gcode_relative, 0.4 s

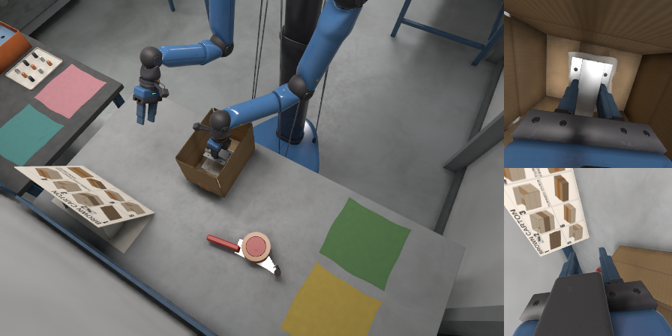R 553 -293 276, 64 7 -76, -77 5 -64, 41. L 472 -53 119, 8 -17 -98, -100 -5 -8, 36. Base. Camera 894 430 1239, -34 -26 -90, -52 85 -5

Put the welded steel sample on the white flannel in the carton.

T2 G91 G1 X-0.8 Y0.2 Z-6.9 A-0.1 B0.5 C-0.1 S0.1
